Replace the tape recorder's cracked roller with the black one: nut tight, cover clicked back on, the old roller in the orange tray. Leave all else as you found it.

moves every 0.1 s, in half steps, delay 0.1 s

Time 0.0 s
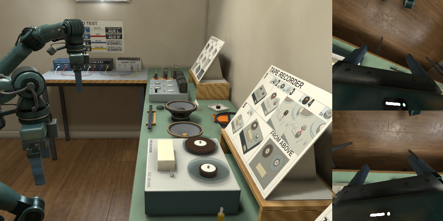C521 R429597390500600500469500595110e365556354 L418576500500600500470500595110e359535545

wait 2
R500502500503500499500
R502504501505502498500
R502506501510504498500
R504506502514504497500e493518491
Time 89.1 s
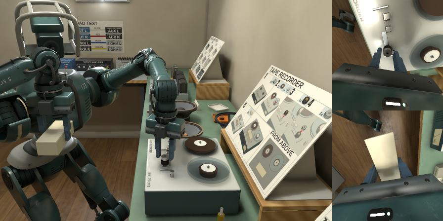C521 R427590418500600500600500504051e369562377 L502613434501600500593499463032e485551507

hold
L500500500500500500500
hold
L500500500500504500500
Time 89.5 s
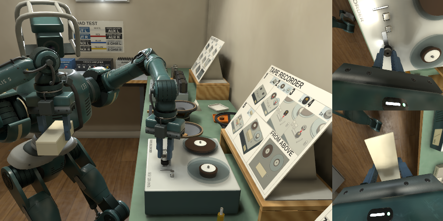C521 R427590418500600500600500504051e369562377 L502613434501600500593499463020e485551507

L500500500500524500500
L500500500500548500500
L500500500500576500500
L500500500500596500500e506508502
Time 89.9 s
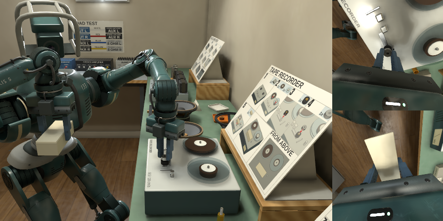C521 R427590418500600500600500504051e369562377 L502613434500600500574500433020e486553508

L500500500500606500500
L500500500500610500500
L500500500500610500500
L500500500500608500500
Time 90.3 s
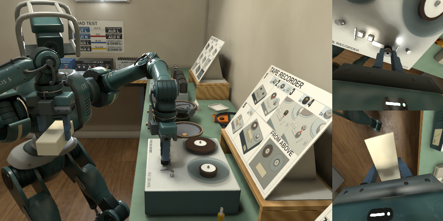C521 R427590418500600500600500504051e369562377 L502613434500600500501500400020e488556508

L500500500498608499500
L500500500498610499500
L500500500500610500500
L500500500500608500500
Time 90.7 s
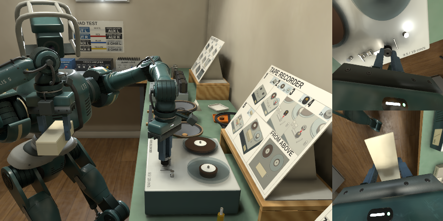C521 R427590418500600500600500504051e369562377 L502613434500600500427500432020e490559509

L500500500500608500500
L500500500500610500500e502506501
L500500500500610500500
L500502500500610500500
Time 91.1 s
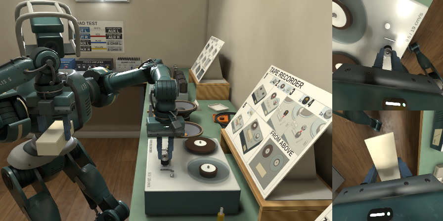C521 R427590418500600500600500504051e369562377 L502613434500600500400500508020e491561509

L500502500498608499500
L500502500498608499500
L500502500500610500500
L500502500500610500500
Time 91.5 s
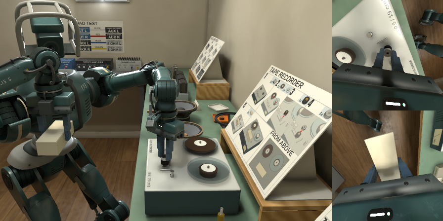C521 R427590418500600500600500504051e369562377 L502613434500600500439500579020e492564509

L500502500500608500500
L500502500501610498500
L500502500500610500500e500502500
L500502500500608500500
